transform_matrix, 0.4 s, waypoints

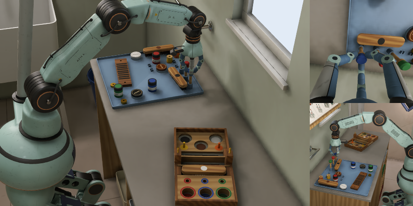R 578 96 95, 0 1 -100, 35 94 1, 20, tips 0 -18 146, 16 9 146, -16 9 146. Base. Camera -55 -1416 1189, 24 75 -61, 95 -30 0
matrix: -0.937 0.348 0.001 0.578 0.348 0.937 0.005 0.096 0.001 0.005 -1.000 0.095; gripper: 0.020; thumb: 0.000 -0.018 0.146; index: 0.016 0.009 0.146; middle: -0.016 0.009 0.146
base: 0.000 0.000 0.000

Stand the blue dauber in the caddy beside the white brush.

matrix: -0.940 0.340 -0.001 0.579 0.340 0.940 -0.003 0.096 0.000 -0.003 -1.000 0.114; gripper: 0.005; thumb: 0.000 -0.011 0.143; index: 0.006 0.003 0.141; middle: -0.006 0.003 0.141
base: -0.001 0.000 0.000
